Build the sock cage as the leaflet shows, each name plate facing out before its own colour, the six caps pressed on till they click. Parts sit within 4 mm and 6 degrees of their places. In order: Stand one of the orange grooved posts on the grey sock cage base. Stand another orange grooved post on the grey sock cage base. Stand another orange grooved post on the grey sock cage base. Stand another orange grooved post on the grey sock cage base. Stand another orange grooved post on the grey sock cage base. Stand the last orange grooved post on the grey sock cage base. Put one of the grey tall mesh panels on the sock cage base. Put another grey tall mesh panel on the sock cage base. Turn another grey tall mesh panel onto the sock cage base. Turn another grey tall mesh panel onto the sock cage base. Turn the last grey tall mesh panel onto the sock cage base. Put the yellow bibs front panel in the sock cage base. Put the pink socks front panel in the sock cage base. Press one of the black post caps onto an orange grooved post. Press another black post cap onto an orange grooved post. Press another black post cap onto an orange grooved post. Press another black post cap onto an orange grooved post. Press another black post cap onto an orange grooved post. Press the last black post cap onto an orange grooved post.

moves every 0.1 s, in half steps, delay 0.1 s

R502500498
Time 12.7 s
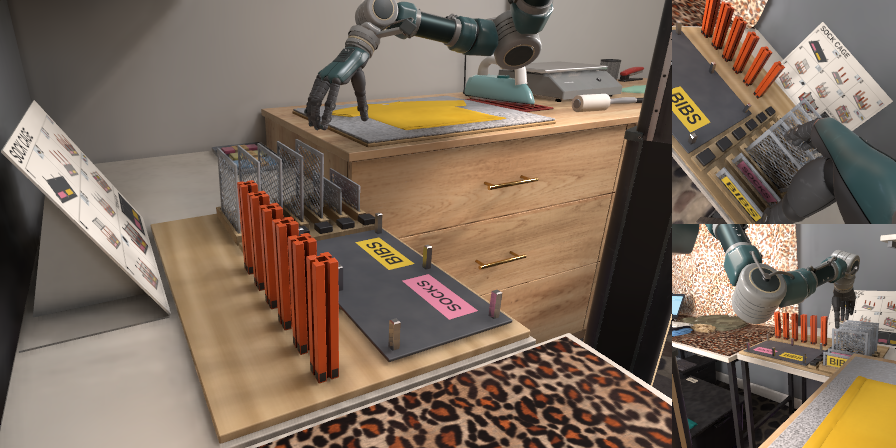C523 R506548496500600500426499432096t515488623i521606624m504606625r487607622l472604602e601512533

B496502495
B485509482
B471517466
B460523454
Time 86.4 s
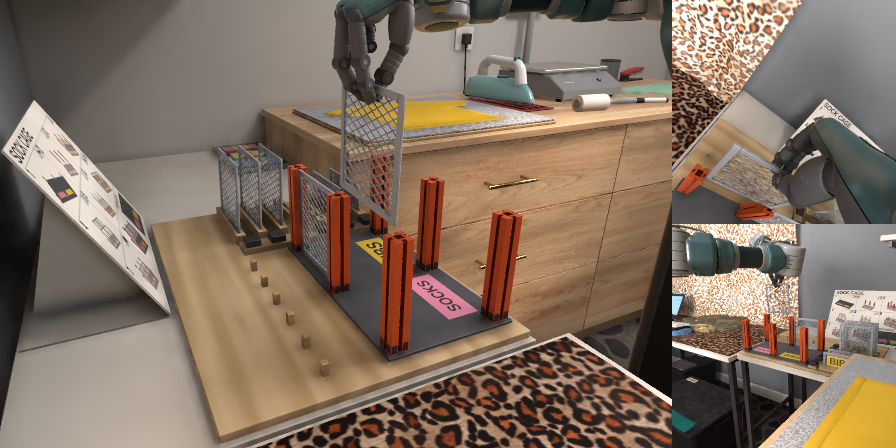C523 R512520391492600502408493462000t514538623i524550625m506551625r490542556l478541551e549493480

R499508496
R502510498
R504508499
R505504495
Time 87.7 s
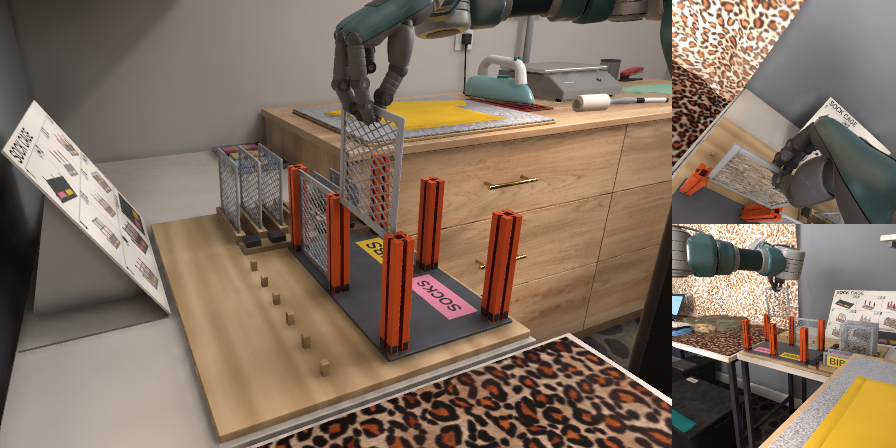C523 R512525390492600502408493462000t514538623i524550625m506551625r490542556l478541551e549496480

R499522508494500499500
R500538512492500497500
R499550510492500497500e502524528
R501568506
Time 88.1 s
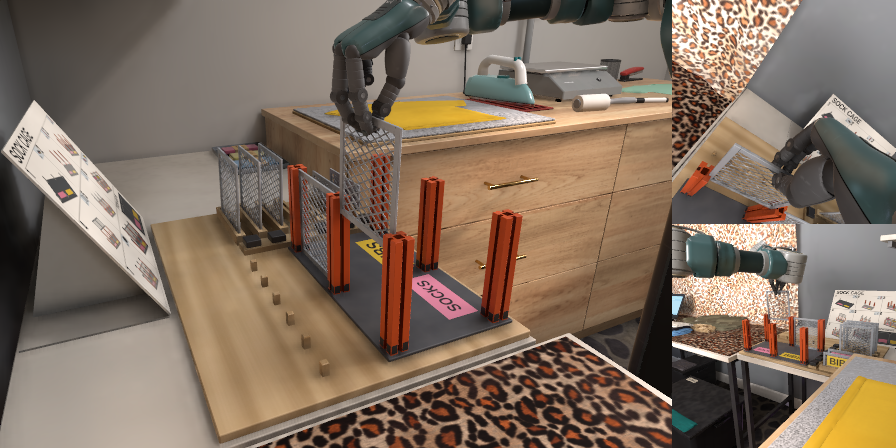C523 R511531392493600497408492463000t514538623i524550625m506551625r490542556l478541551e550501485

R502580502
R504588499t509542474i493478488r500501500
R502584500
R504566499
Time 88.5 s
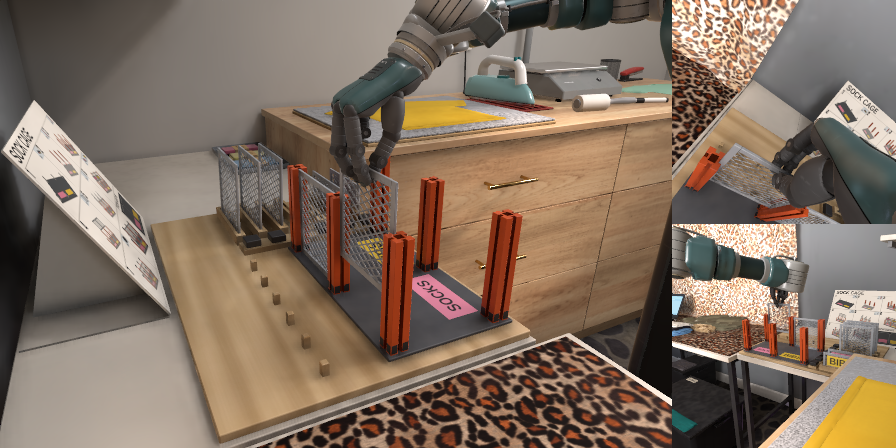C523 R511549392494600496408492463000t515538623i524550625m506551625r490542556l478541551e551509486

R504548499
R502532500
R502522500e502504498
hold
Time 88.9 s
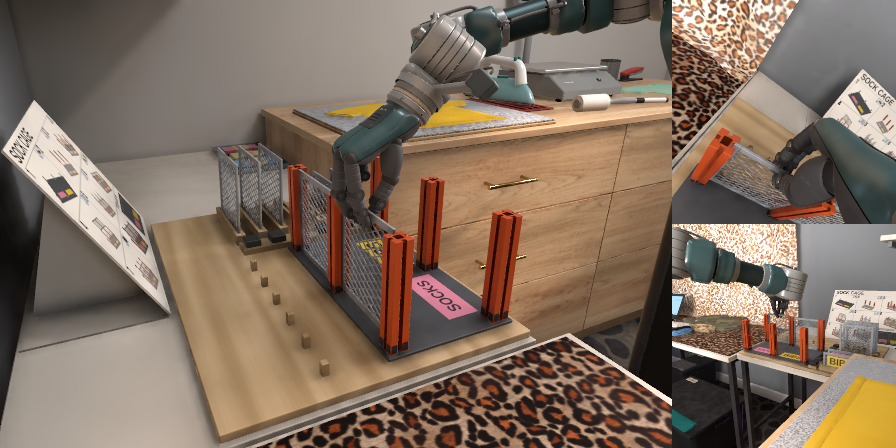C523 R511559392493600496408492463000t515538623i523550625m506551625r490543556l478541551e552513486

hold
hold
Rt506533483i495483491m498482489
Rt502512496i498494498m499494497
R502496500t500499500i500501500m500501500
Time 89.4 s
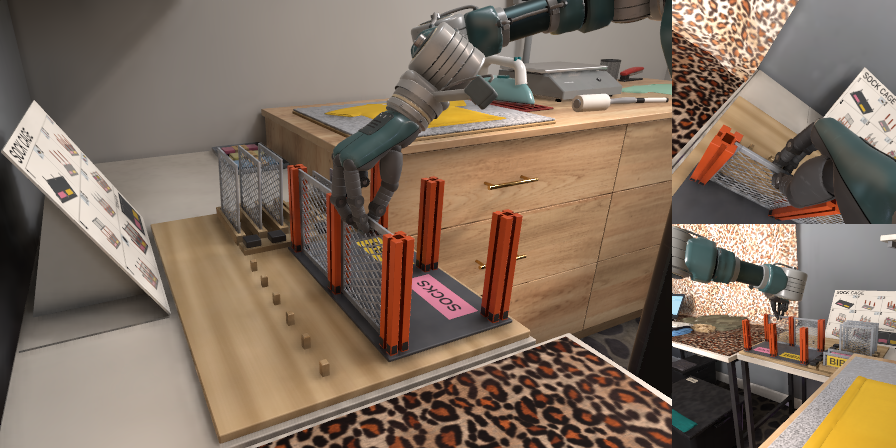C523 R511560392493600496408492463000t515538624i524550625m506551625r490543556l478541551e552513486

R502492500t500499500m500501500
R502478500t500499500i500502500m500502500
R503464504t500499499i500502499m500502499
R493450523t500496500i500508500m500507500r500499501l500499501
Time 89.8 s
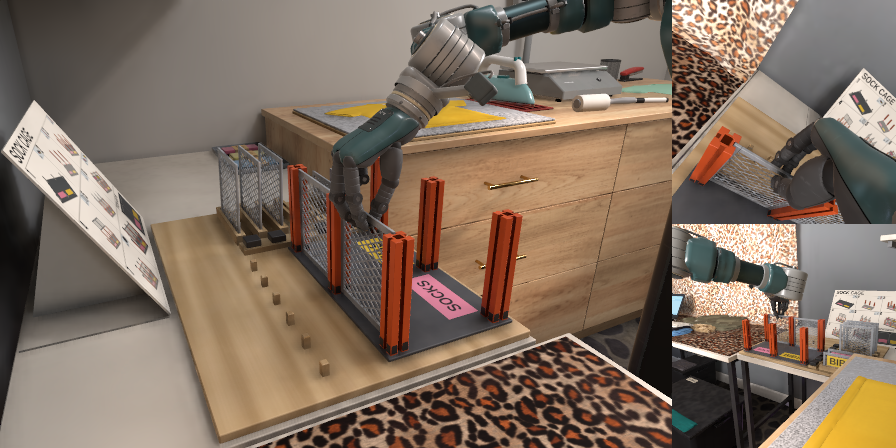C523 R511557392493600496408492463003t514535624i524553626m506554626r490543556l478541551e552511487

R481446549t500490500i500513500m500512500r500498504l501498503
R468464575t500492500m500511500r500499503l501498505
R460486592502500498500t501496500r500499507e507486578
R459498599e511488579
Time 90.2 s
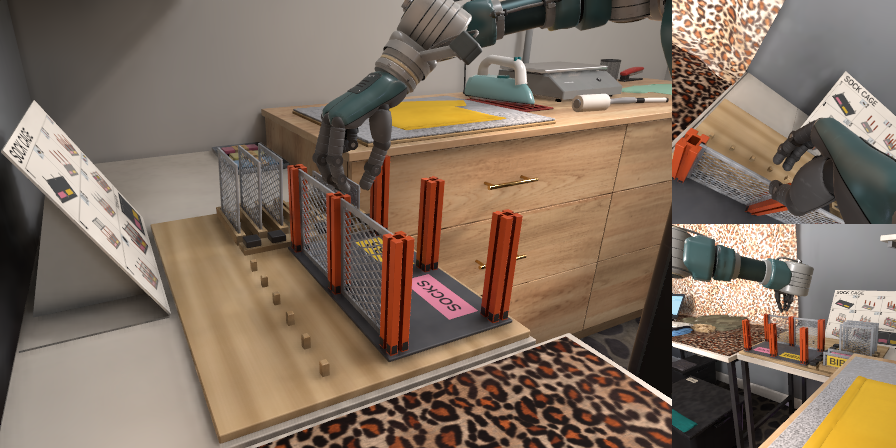C523 R505548405493600496408492463023t514527624i524565625m506565625r490541560l479539555e552507500

R459498597i500501500l500500502e515488577
R461498596t500500501r500500502l500500502e518488574
R461496596r500500502e519488568
R461496596502502498500l500500502e521486562
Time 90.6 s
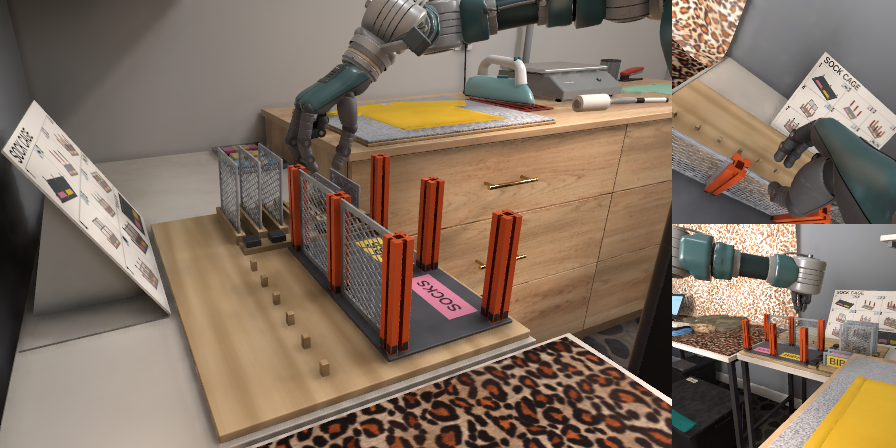C523 R496548426494600496408493463024t515527624i524566625m506566625r490540565l478539557e555504516

R459498599
R459496597
R459498599
R459496597502500500500l501500501
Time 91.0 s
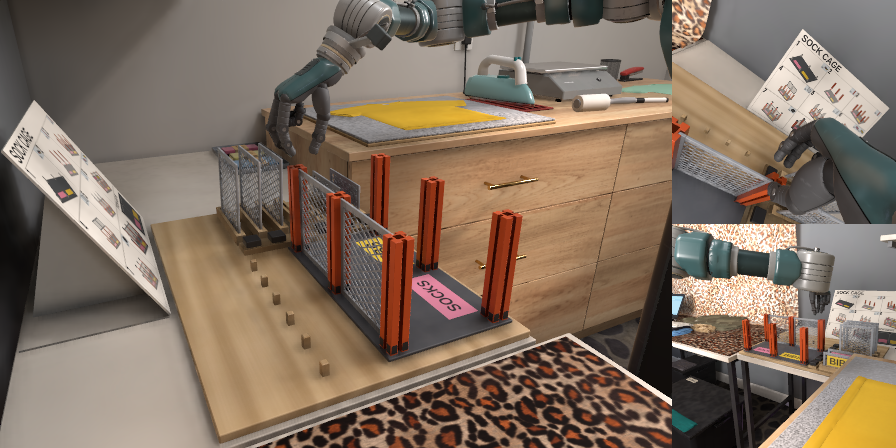C523 R486548448495600497407495463024t515527625i524566625m506566625r490540566l478539559e560502528

R459496597
R461498596
R461500596
R462508592502500500500
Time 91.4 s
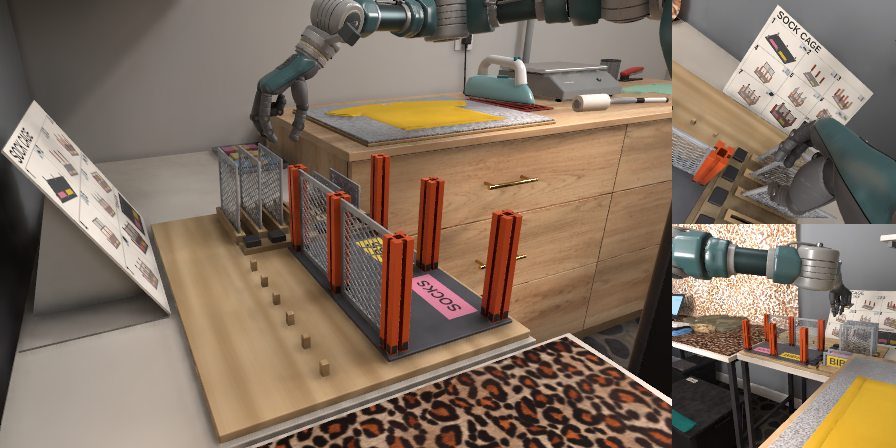C523 R476548469496600498407495463024t515527625i524566625m506566625r490540566l479539560e564500535

R467522579e505498507
R481532549
R495532521500500500500
R503520504
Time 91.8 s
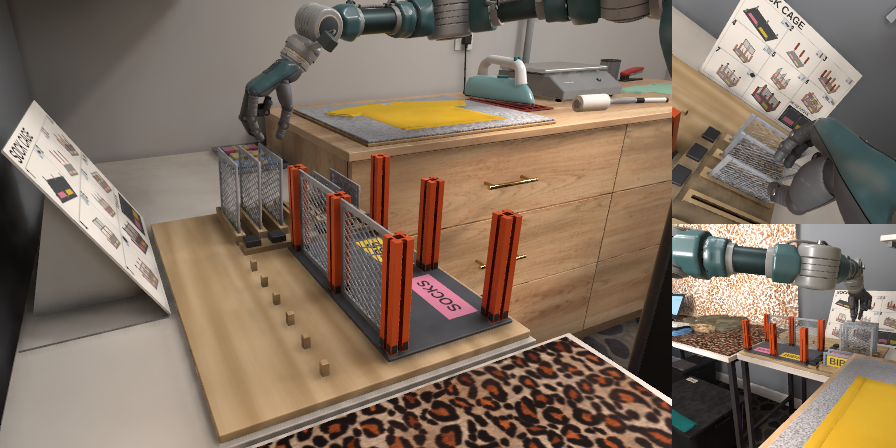C523 R470553484497600499407496463024t515527625i524566625m506566625r490540566l479539560e566501536

hold
hold
hold
hold
R502512498t500506500i500495500m500495500
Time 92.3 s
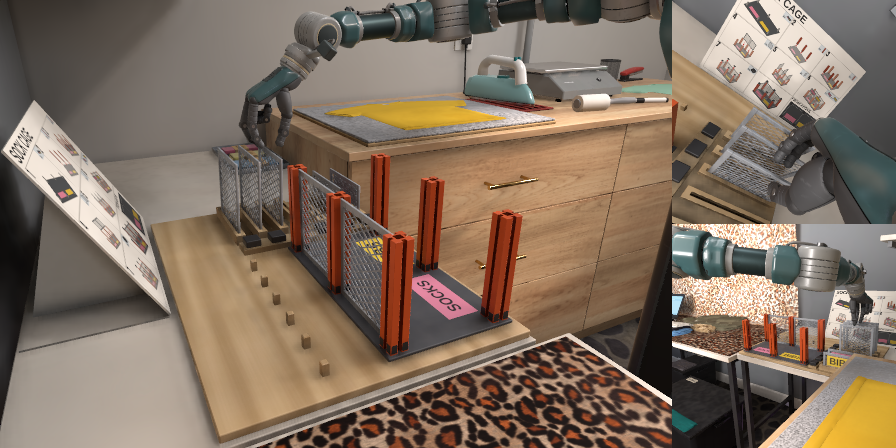C523 R470555484497600499407496463024t515527625i524566625m506566625r490540566l479539560e565501536

R501526496
R501534496t500506500i500495500m500495500
R501528496500498502500t500506500i500495500m500495500
R504516497t500505500i500495500m500495500
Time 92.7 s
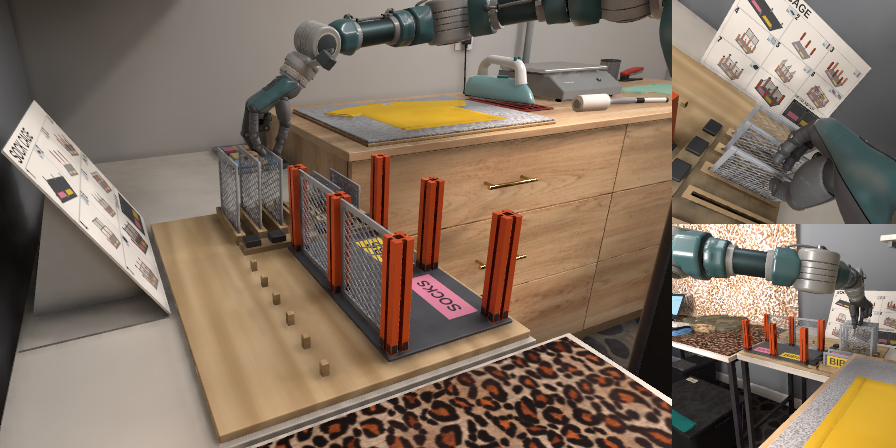C523 R469561483497600499407496463013t515533625i524561625m506561625r490540566l479539560e565503535

R504504499t500506500i500495500m500495500
Rt500506500i500494500m500495500
Rt500506500i500494500m500495500
Rt500503499i500498500m500499500
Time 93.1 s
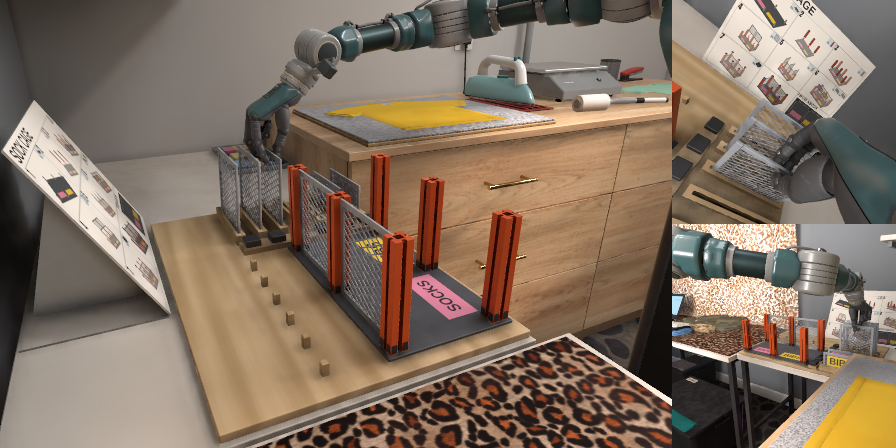C523 R470562483496600499408496462002t515539625i524555626m506556626r490540566l479539560e565503535

Rt502521491i498492496m499492495r500500498l500500498
Rt505537479i496484491m499484490r500500497
Rt507546470i494478488m498478486l501500497
Rt507544471r500500497
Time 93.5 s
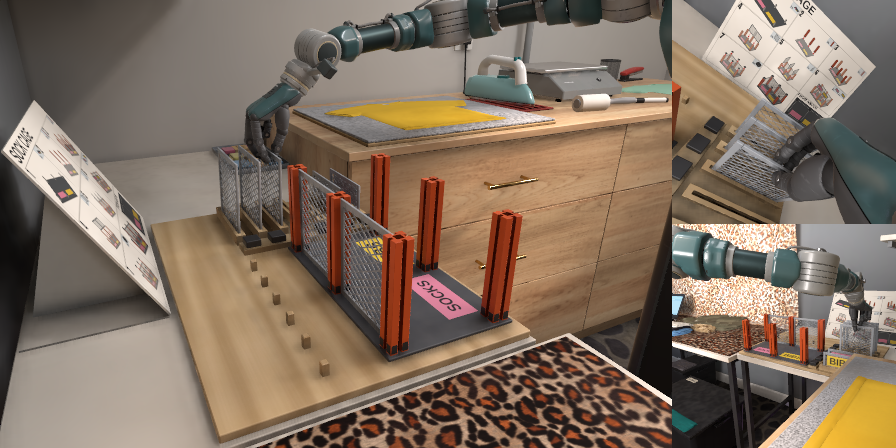C523 R469562483496600499408496462000t515541624i526553625m503555625r490540564l479539558e565503535

Rr500500497l501501497
R504496499i493478488r500500497
Rr500500497l500500498
R504496497r500500497l500500498
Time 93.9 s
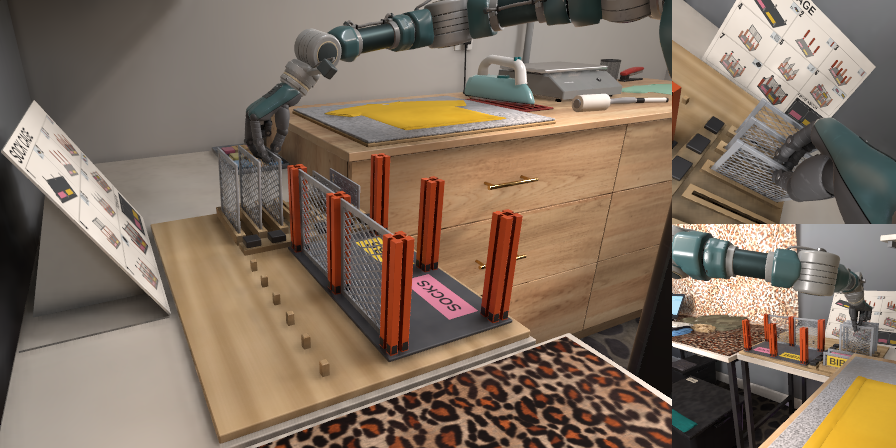C523 R469562483496600499408496462000t516542624i525554625m507555625r490540561l479540555e565503535

hold
Rt507543472r500501497l500501498
R504496499
R504488501
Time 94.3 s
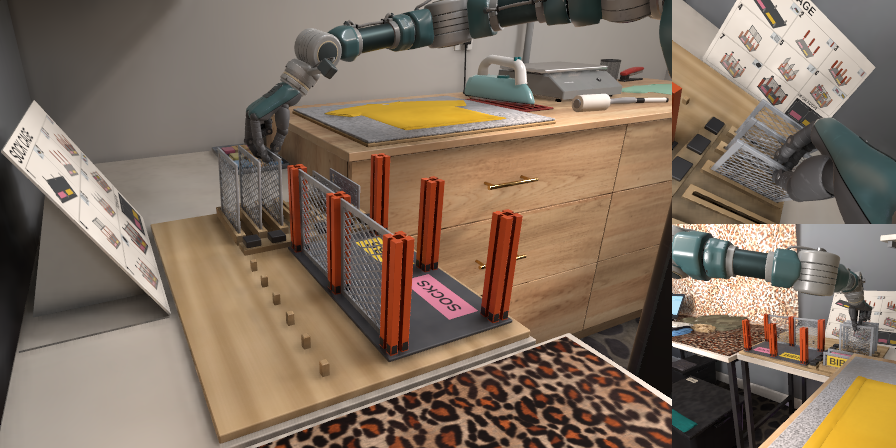C523 R470562483496600499408496462000t515542624i524554625m507555625r490541558l479540552e565503535

R505474503r499501499l500501499
R506456501500502498500
R507436495
R509418489502500498500r500502499
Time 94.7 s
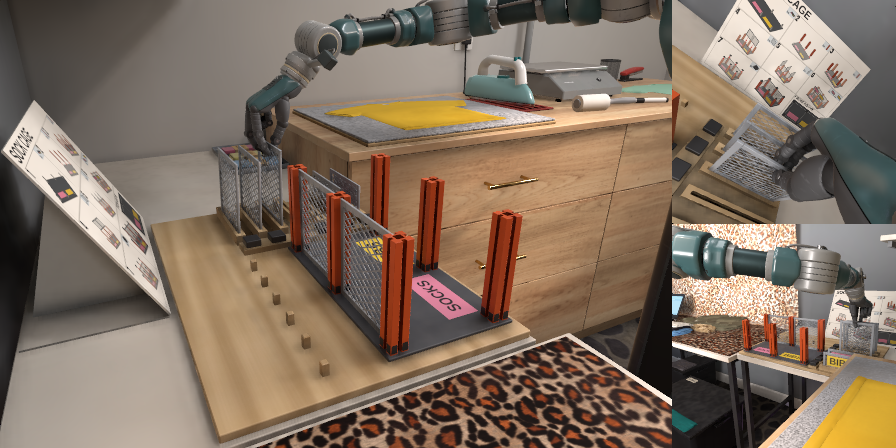C523 R470555484497600498407496463000t516542624i524554625m507555625r490542556l478542551e566501536

R510402483
R511394480502500498500e491472491
R515392480501500496500e488470487
R521402475e488472487
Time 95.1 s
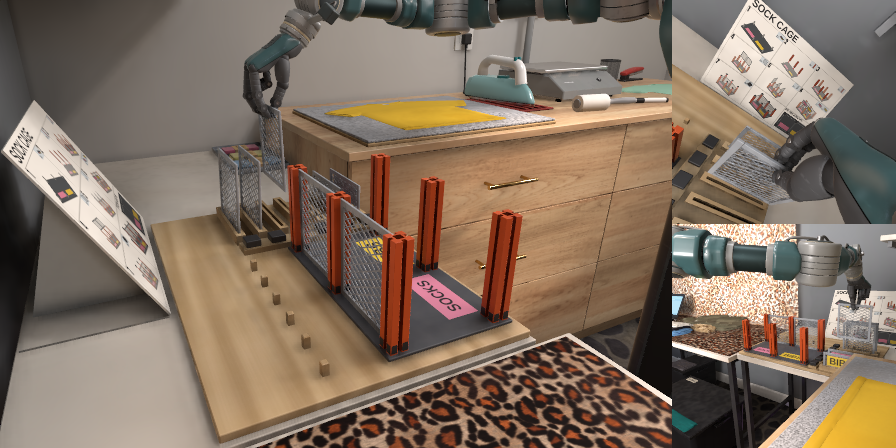C523 R472534480498600500407498463000t516542624i524554625m507555625r490543556l478542551e564495535

R528422472502500498500
R531444476502492498500
R526466482500476500500
R520480487498466502500
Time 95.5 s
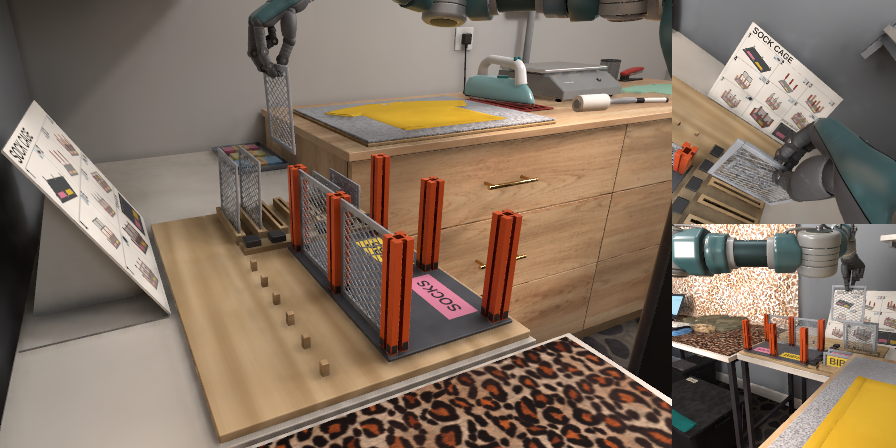C523 R477519475500600500409500458000t516542624i524554625m507555625r490543556l478542551e563492534

R518486487498464502500
R520486487498462502500
R524486485498462502500
R524488485498464502500
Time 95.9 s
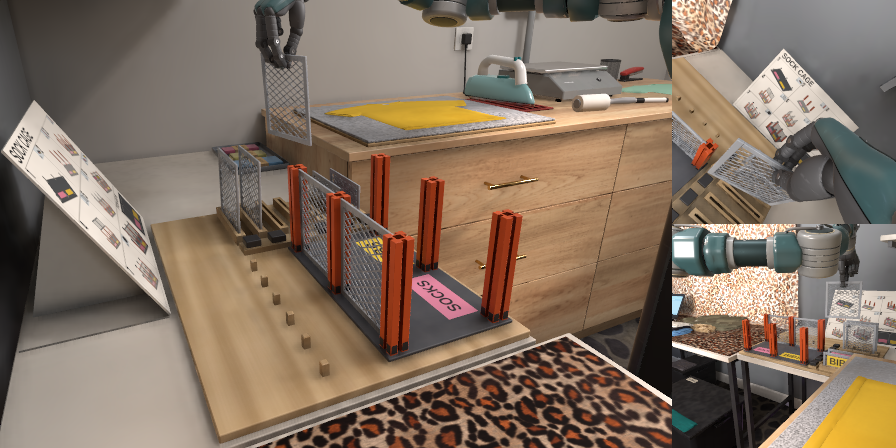C523 R481516473498600499424498435000t516542624i524554625m507555625r490543556l478542551e564492535

R526492484498464500500
R526492484498464500500
R526494484498464502500
R528494482498462502500
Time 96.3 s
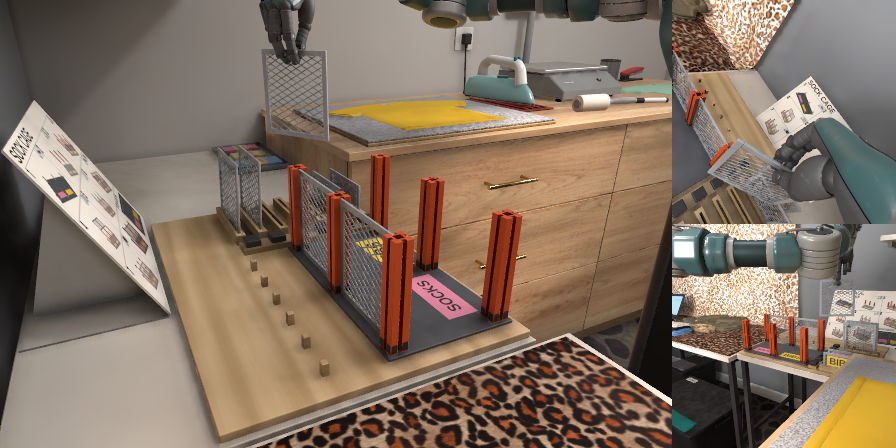C523 R486515469497600498445496417000t516542624i524554625m507555625r490543556l478542551e564492535

R530496482500462502500
R530498482500464502500
R530498484498464500500
R530496484498464500500e492498489
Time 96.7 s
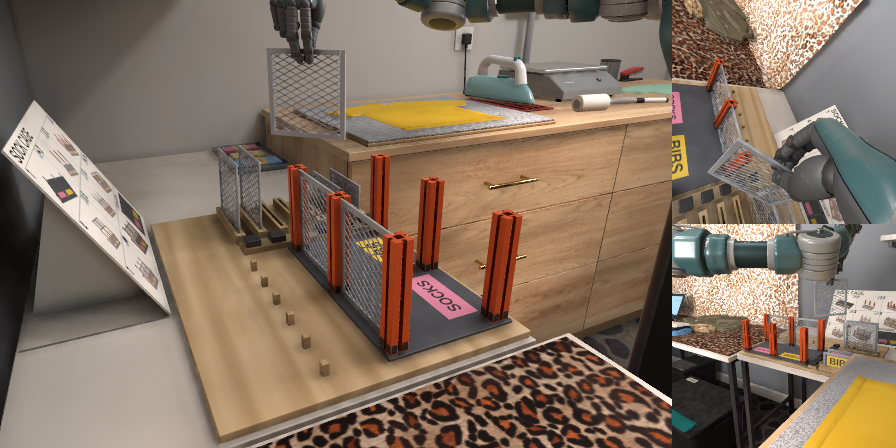C523 R491515465496600496470495405000t516542624i524554625m507555625r490543556l478542551e562493533

R530496482498464502500
R526496484498464502500
R519498489498464500500
R513498492498464500500
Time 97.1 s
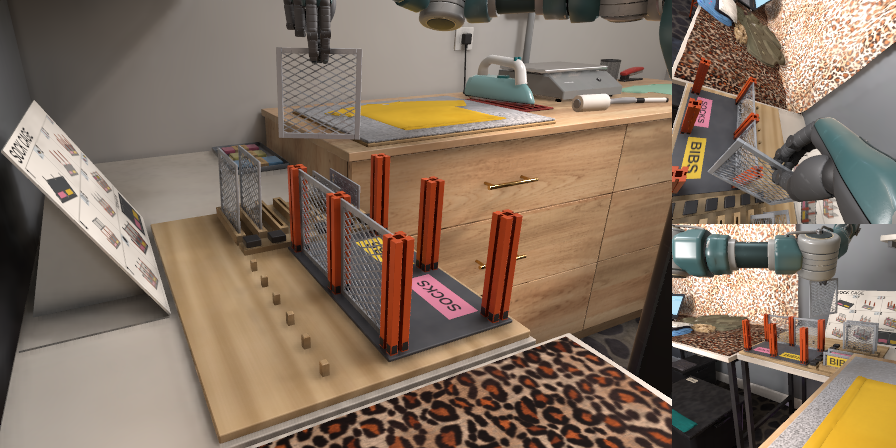C523 R497514462497600494497494400000t516542624i524554625m507555625r490543556l478542551e560493530

R513498492498462502500
R515498492500462502500
R515498492500464502500
R519502489498470502500
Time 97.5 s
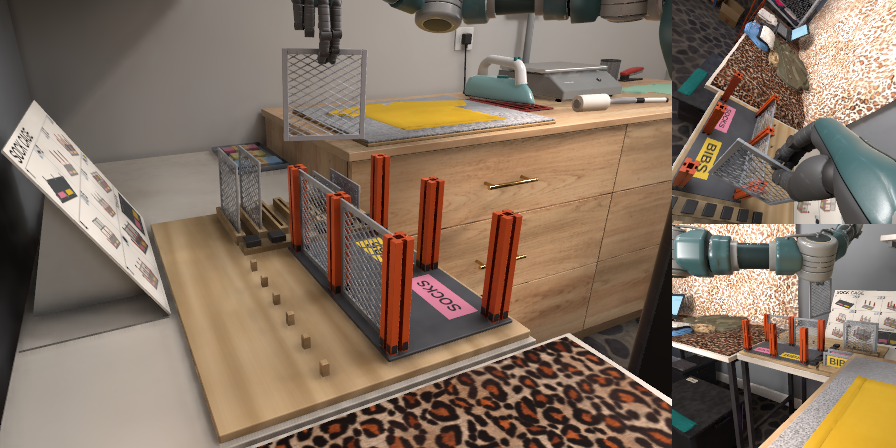C523 R499514460498600493526493404000t516542624i524554625m507555625r490543556l478542551e557494523

R530506484498482500500
R534512481500492500500
R528518484
R519518489
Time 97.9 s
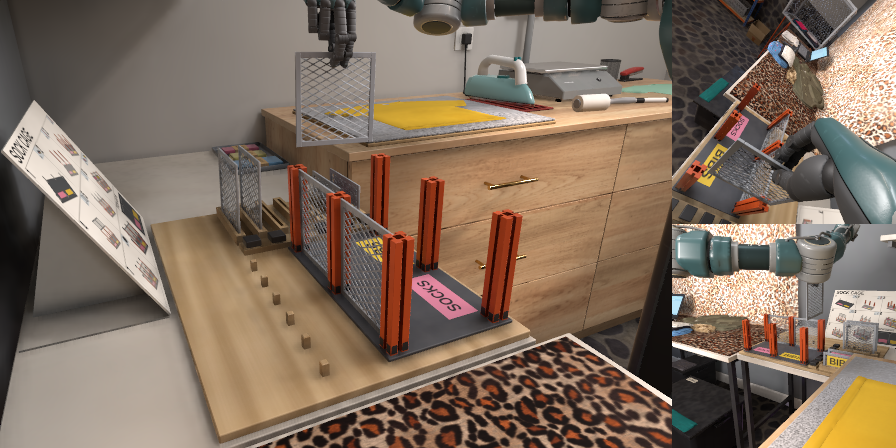C523 R504517457498600492537493408000t516542624i524554625m507555625r490543556l478542551e558496524

hold
hold
R504498499
hold
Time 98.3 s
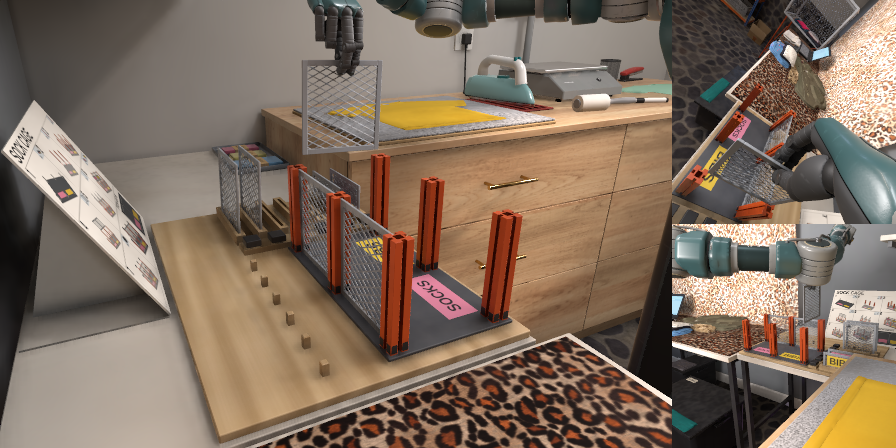C523 R506519456498600492537493407000t516542624i524554625m507555625r490543556l478542551e558496525

R504502501
R502506502500498502500e500494502
R501506504e500494502
R501506504498498502500
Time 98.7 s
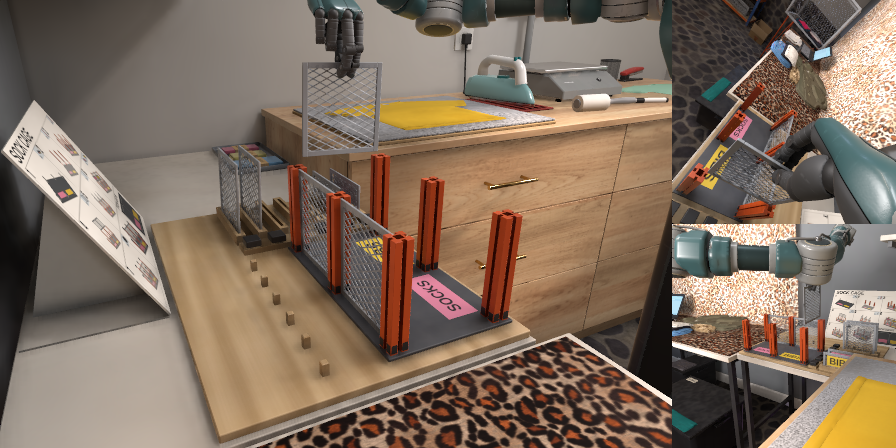C523 R505520457497600492538494408000t516542624i524554625m507555625r490543556l478542551e558496526

R503508504
R504510501500498500500
R504508499
R506506501
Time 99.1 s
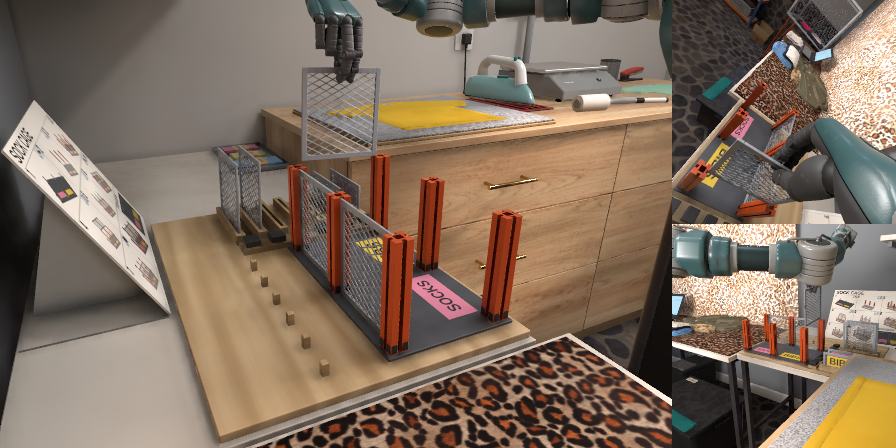C523 R505522458497600491539493408000t516542624i524554625m507555625r490543556l478542551e559496526

R508502501
R508504501
R504508499t508542472i494477487m498478485
R502510500
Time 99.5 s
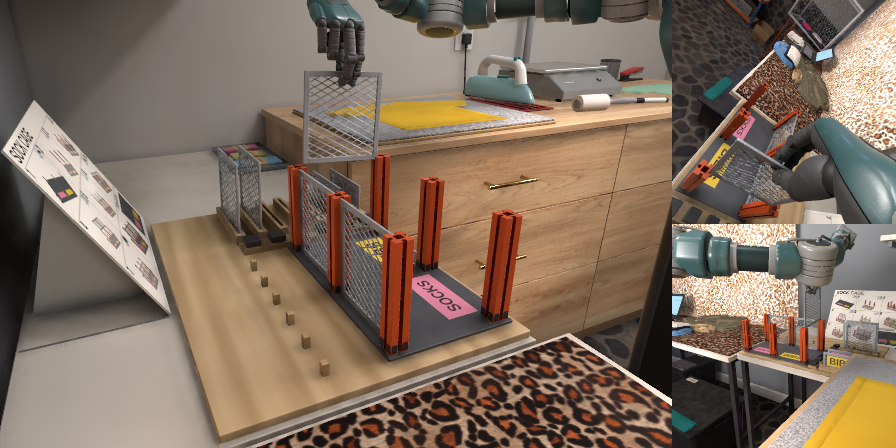C523 R506524458497600491539493408000t516542624i524554625m506555625r490543556l478542551e559497527

R502508500
hold
hold
R504498499
hold
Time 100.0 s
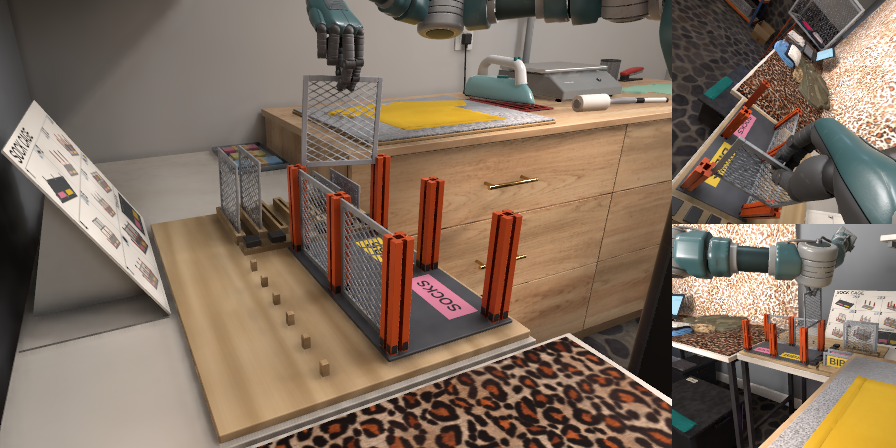C523 R506525458497600491539493408000t516542624i523554625m505554624r490543556l478542551e559498527

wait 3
R502500500
Rt507541473i495476487m499479486
hold
hold
R501510494504498497500
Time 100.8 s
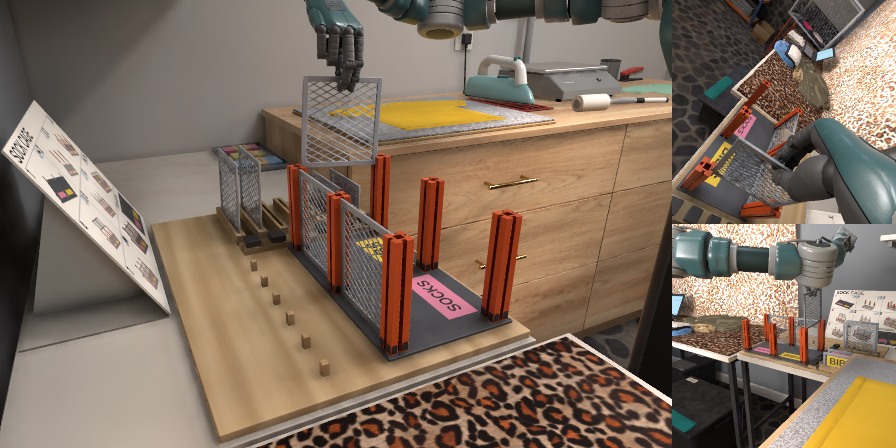C523 R506525458497600491539493408000t516542624i523554625m506554624r490543556l478542551e559498527

R497522490505496495500
R494536489507494493500
R495550493507494493500
R497568494
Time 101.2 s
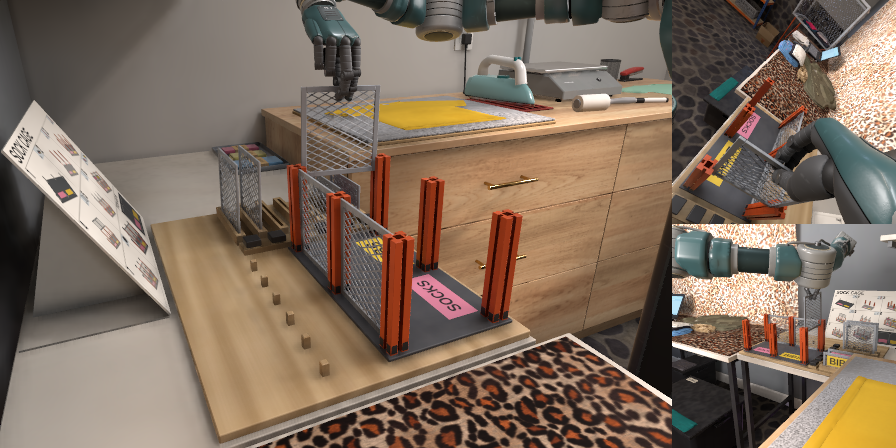C523 R505532456502600495542495410000t516542624i523555625m506554624r490543556l478542551e557500521

R502582500
R504586499500500500500
R504582499
R504566499e501520494
